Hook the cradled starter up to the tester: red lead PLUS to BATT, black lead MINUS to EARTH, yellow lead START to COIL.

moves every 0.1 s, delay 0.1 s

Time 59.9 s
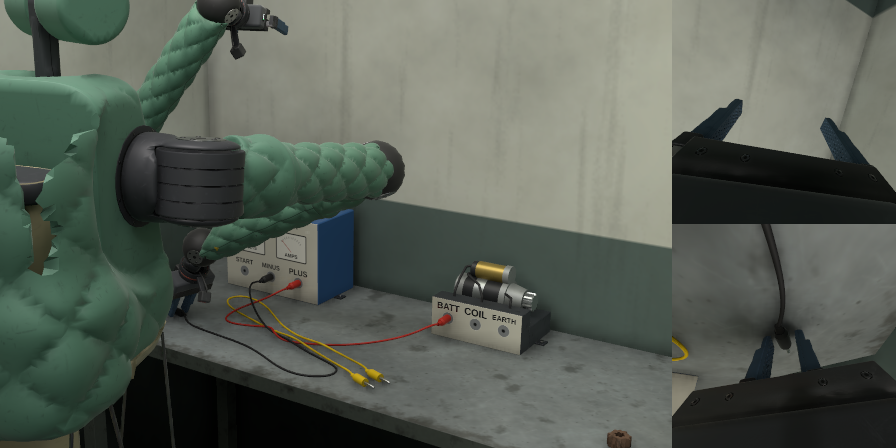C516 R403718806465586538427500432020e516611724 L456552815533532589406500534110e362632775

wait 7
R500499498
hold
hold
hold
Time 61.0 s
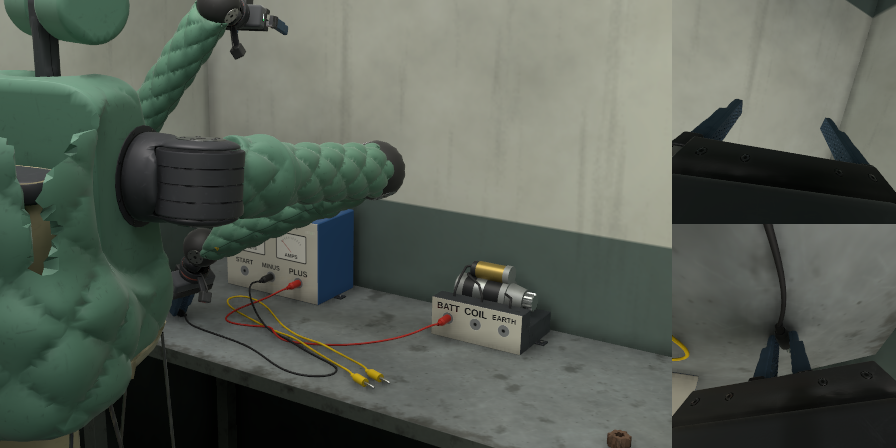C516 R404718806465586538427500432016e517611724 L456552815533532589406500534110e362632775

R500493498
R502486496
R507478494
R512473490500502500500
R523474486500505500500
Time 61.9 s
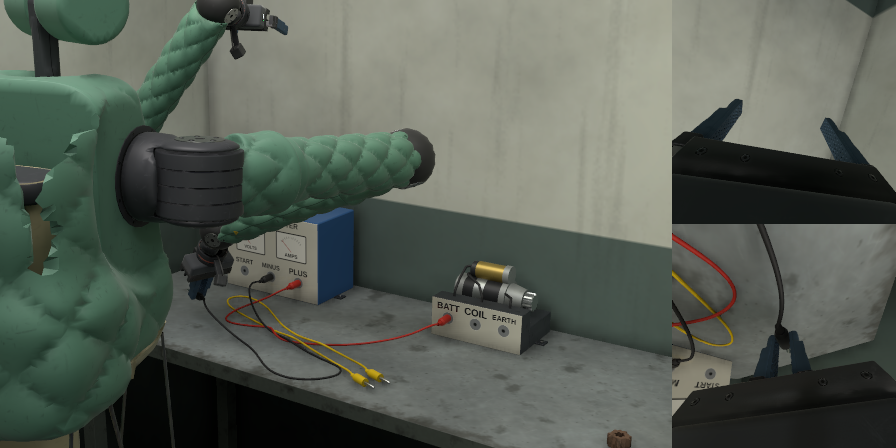C516 R422704796470586542418500442016e537603710 L456552815533532589406500534110e362632775

R555496474499512500500e535500464
R554497474499512499500e532499464
R554497474500513499500e532499461
R554497474500513500500e531501458
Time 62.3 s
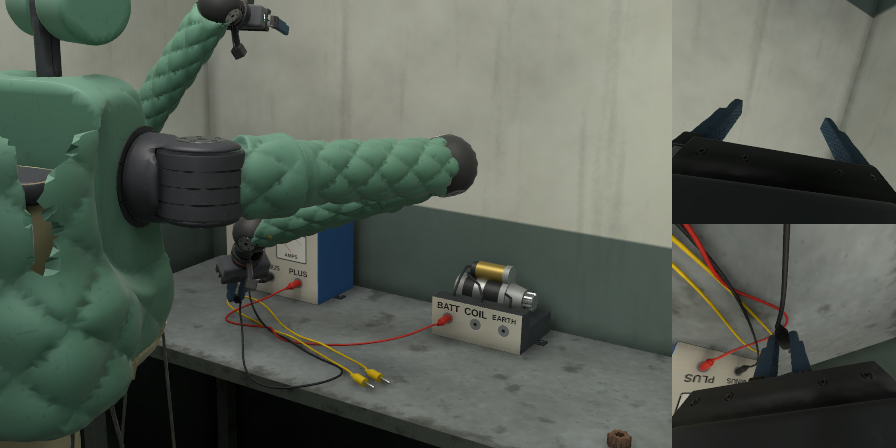C516 R446702786479586547409500458016e553602691 L456552815533532589406500534110e362632775

R556496474500513500500e529501456
R555496474499513499500
R554497473499513499500
R555497474500513500500
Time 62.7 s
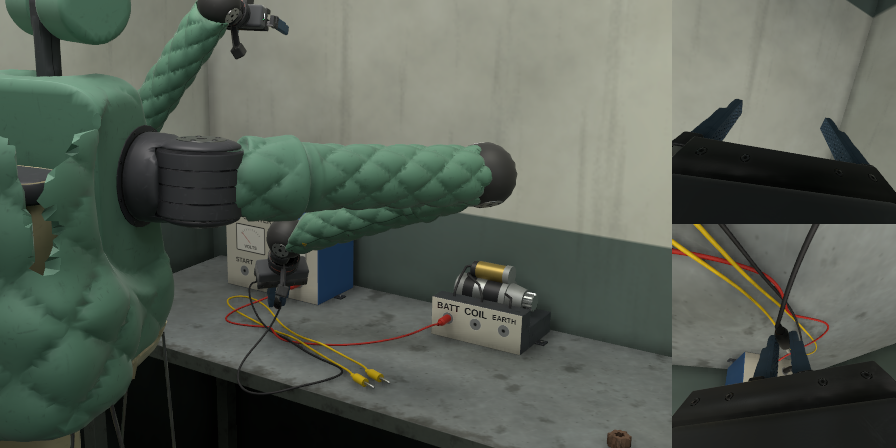C516 R471701774488586550403500477016e567602670 L456552815533532589406500534110e361632775

R555497474500513500500e520496455
R555496474500513500500
R555496474500513499500
R555496473499513499500
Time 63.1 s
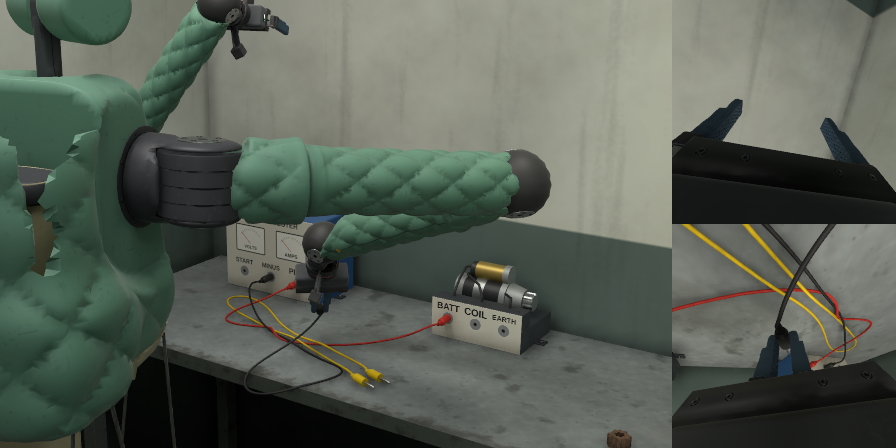C516 R496700763498586551400500497016e575601647 L456552815533532589406500534110e361632775

R553496473499512500500
R555496474500513500500e508495459
R555496474500513500500e506494461
R556496473500513499500e505496459
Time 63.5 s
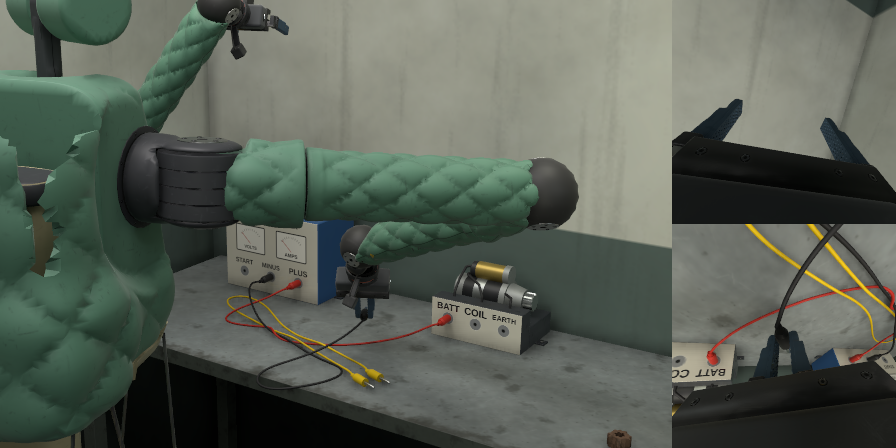C516 R520699752508586550401500516016e580598626 L456552815533532589406500534110e361633775

R554497474500513499500e503499462
R556499476500513500500e501497469
R557502479499513500500e500499475
R557505483499513500500e500501480
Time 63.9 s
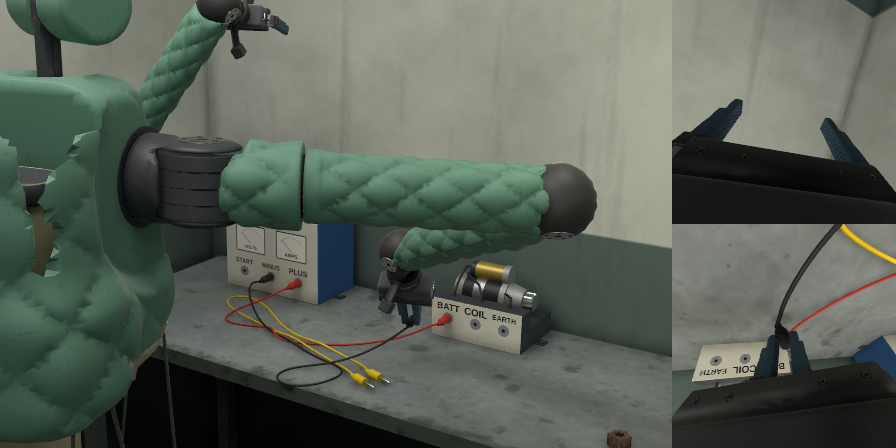C516 R545699741517586548406500534016e581597608 L456552815533532589406500534110e361633775

R557508486500513500500e500500486
R552510492500511499500
R544511498500509499500
R535510503500507499500
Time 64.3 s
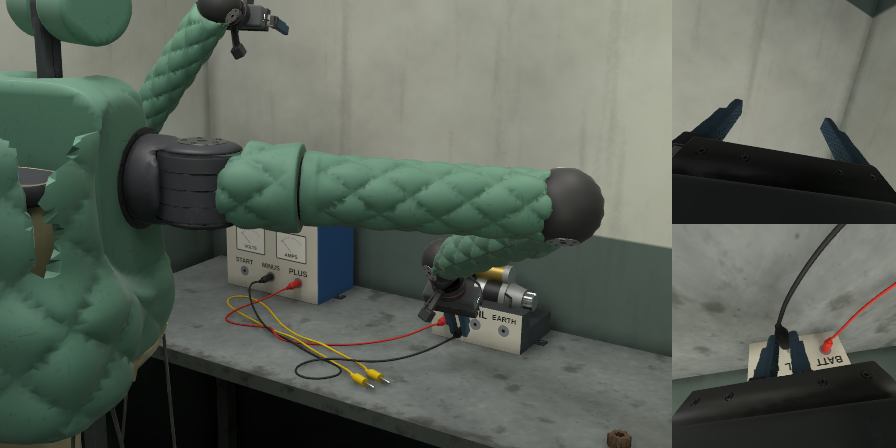C516 R569703737525587543414500550016e580597603 L456552815532532589406500534110e361633775

R524508507500504500500
R515505508500502500500
R508503506
R504501505
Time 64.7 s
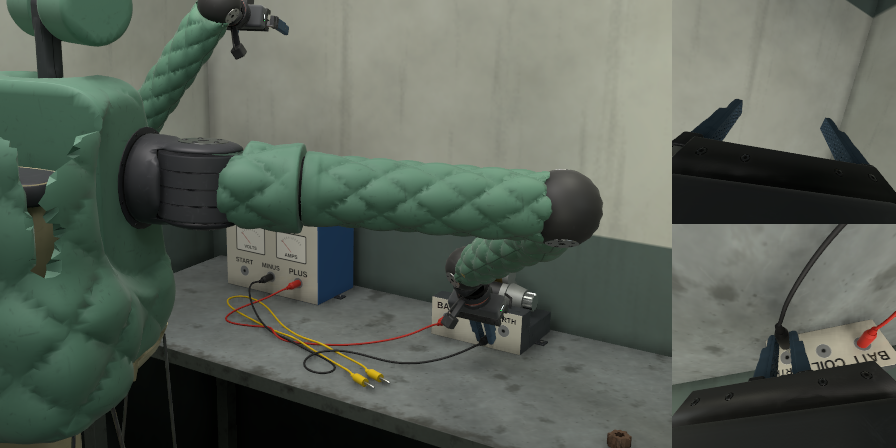C516 R579708740527587542417500555016e581598606 L456552815533532589406500534110e361633775

R502499504
R501498502
R500498501
hold
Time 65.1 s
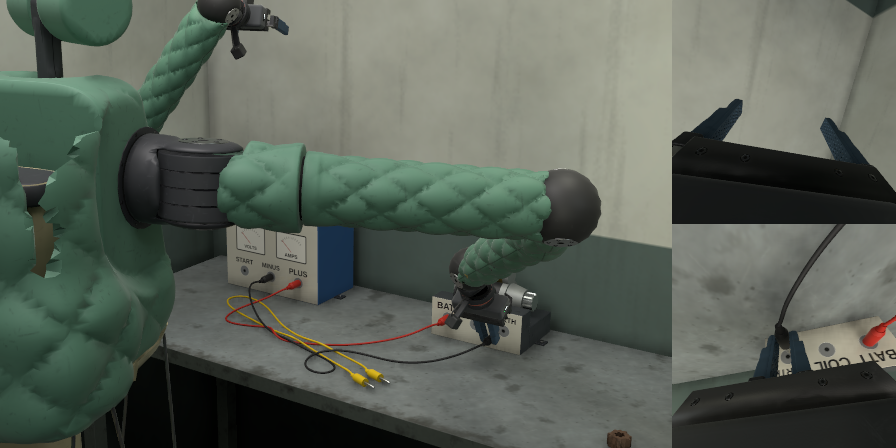C516 R581708741527587542417500555016e581598608 L456552815533532589406500534110e361633775

hold
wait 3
R498497500
hold
hold
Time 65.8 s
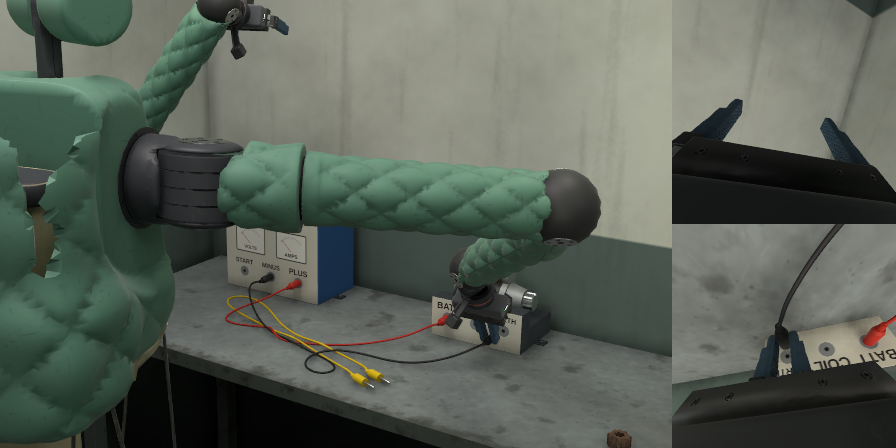C516 R581708742527587542417500555016e581598608 L456552815532532589406500534110e361633775

hold
R501498500500501499500
R503497501
R503497502501500500500
R503497503
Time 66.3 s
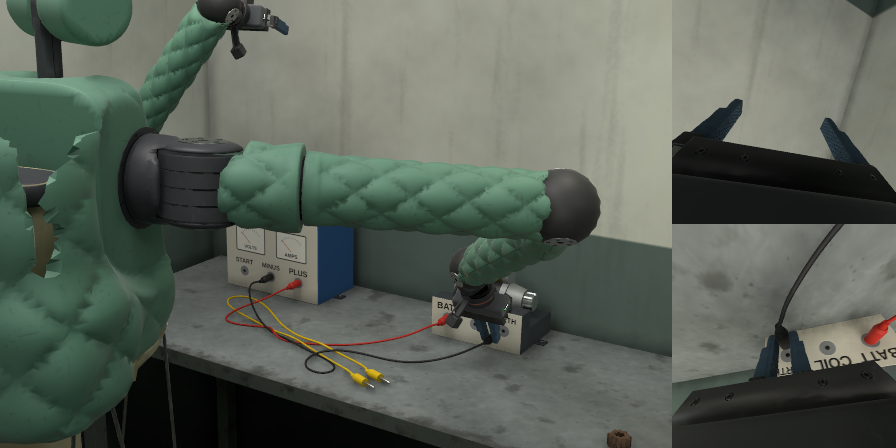C516 R582708742528586542417500556016e581598609 L456552815532532589406500534110e361633775

R504498504
R504498506
R504498508
R505497510
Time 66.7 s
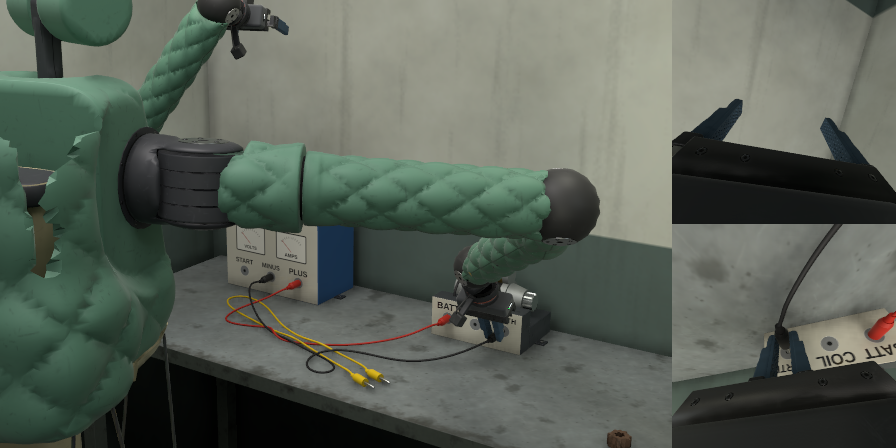C516 R584708745528586542417500556016e581599611 L456552815533532589406500534110e361633775

R505498510
R506498511
R506498511e499501522
R505498511501500499500e499501519
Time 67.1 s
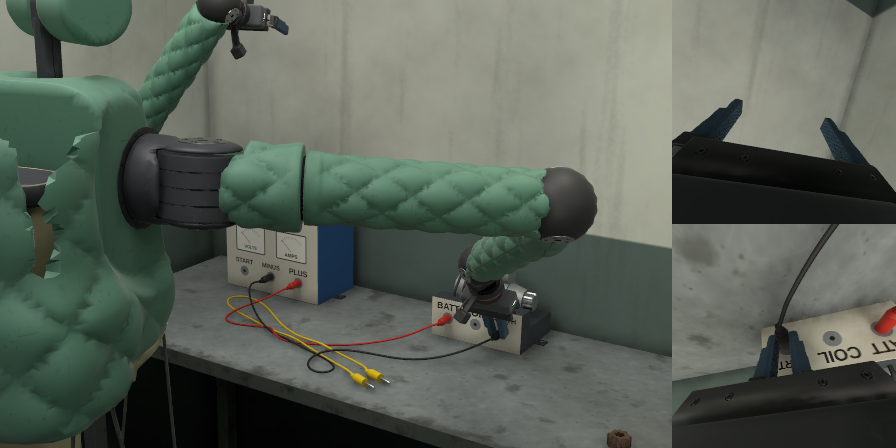C516 R587708748528587541417500556016e580598615 L456552815533532589406500534110e361633775

R504498509e499502516
R503498507e499503513
Re500502512
hold
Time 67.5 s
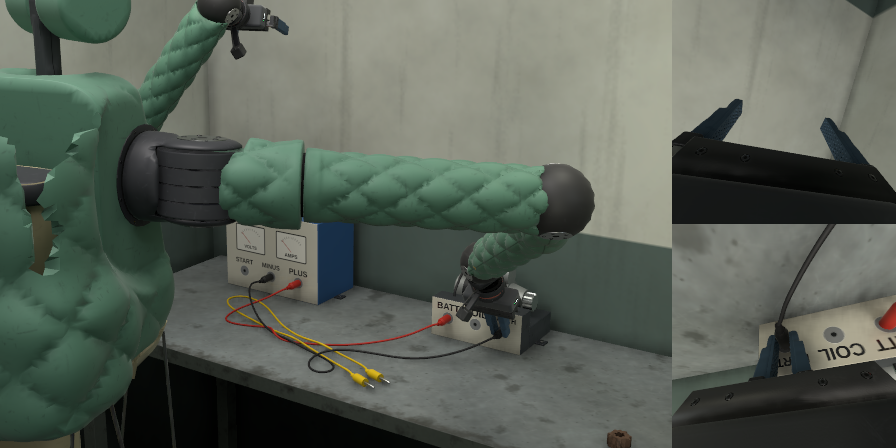C516 R588708750528587541417500556016e580598617 L456552815533532589406500534110e361633775

hold
hold
R499497501
R496497498
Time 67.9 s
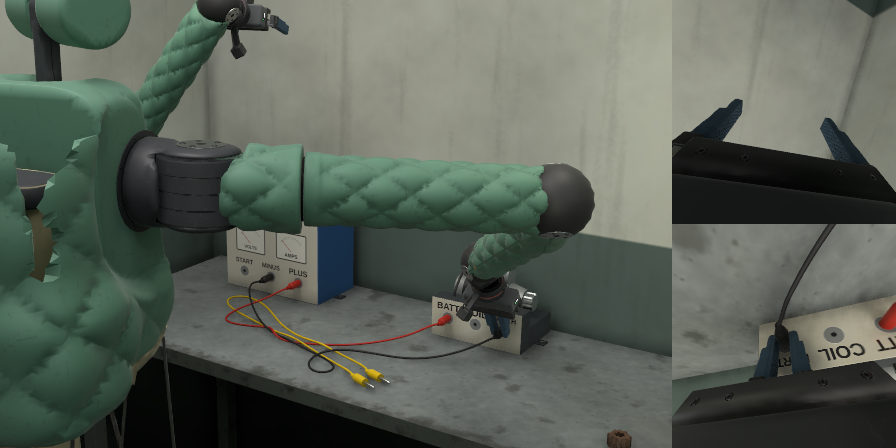C516 R588708750528587541417500556016e581598616 L456552815533532589406500534110e361633775

R496497497
hold
hold
R498496498500500500500
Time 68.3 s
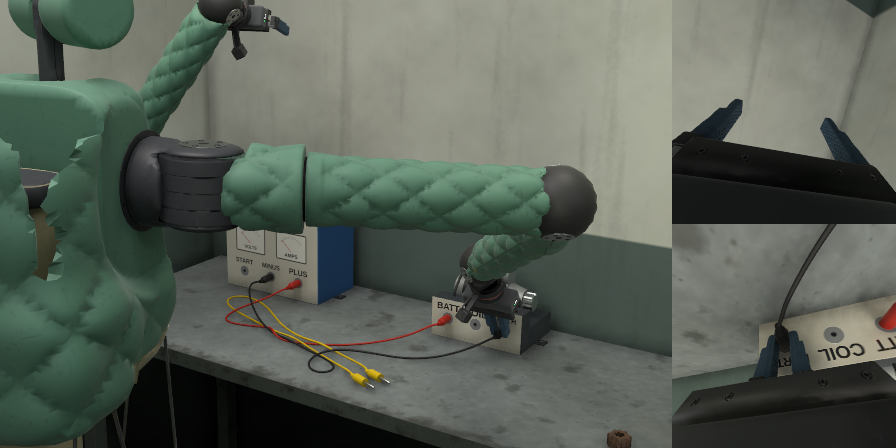C516 R588708750529586542417500556016e581598615 L457552816532532589406500534110e361633775

hold
hold
hold
R498497498500500500514
hold
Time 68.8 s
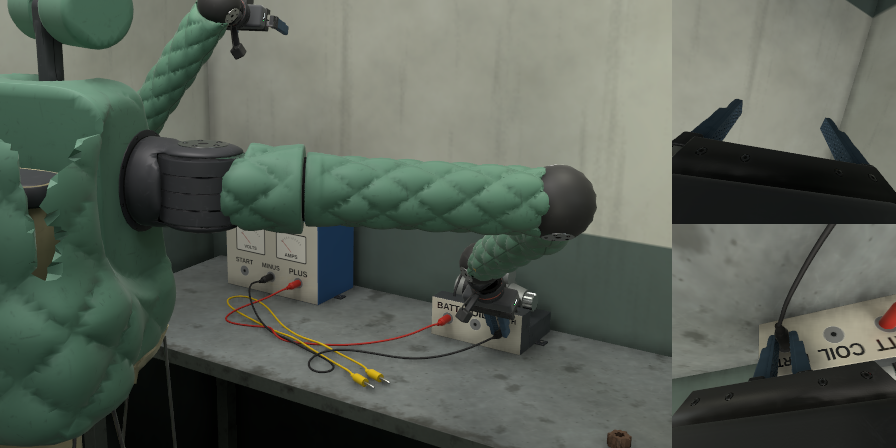C516 R588708750529586542417500556016e581598615 L456552815532532589406500534110e361633775

hold
hold
R499498499
R497494497
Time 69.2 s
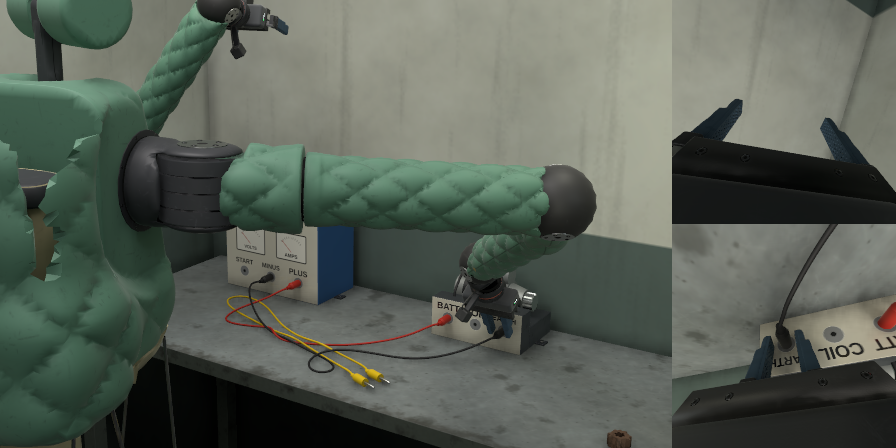C516 R587707749529586542418500557030e581598615 L456552815533532589406500534110e361633775

R494489494
R490483490500501500500
R486479487500504500500
R479480486500510500500
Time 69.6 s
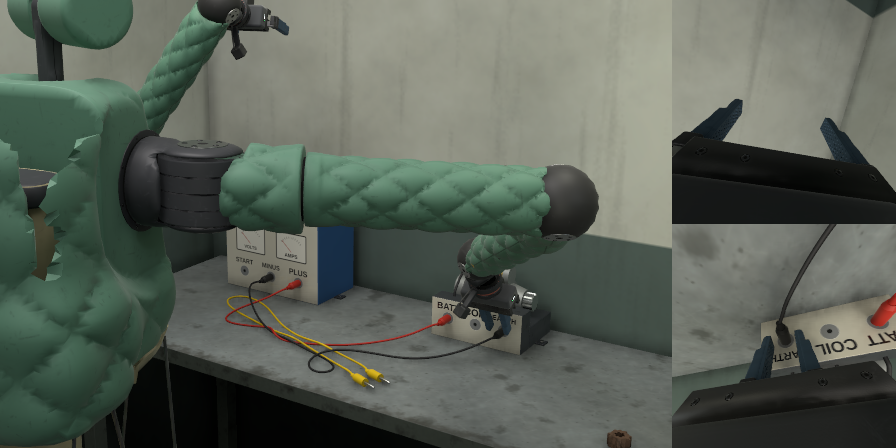C516 R585703746529586541418500558030e581597609 L456552815533532589406500534110e361633775

R474485486500517500500
R470491488500522500500
R466496488500525500500
R463498488500528500500e499503533
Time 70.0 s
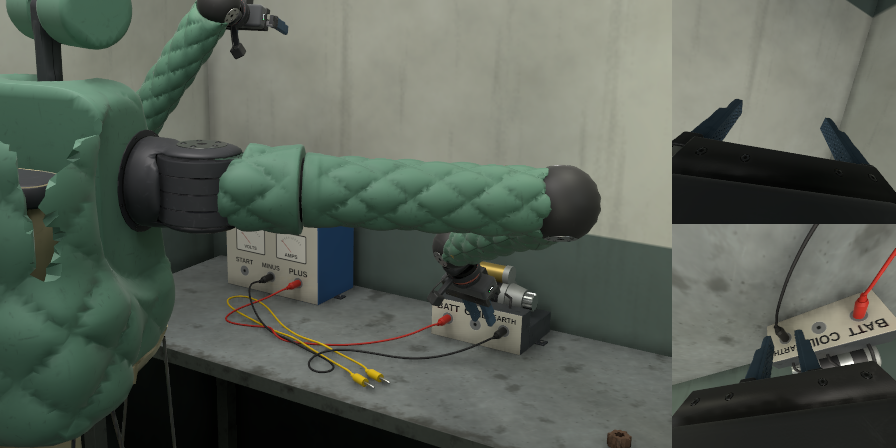C516 R573697741539586532437500578030e581598612 L456552815532532589406500534110e361633775

R462499488500530500500
R462500488500531500500
R461501487499531500500
R459500487499531500500
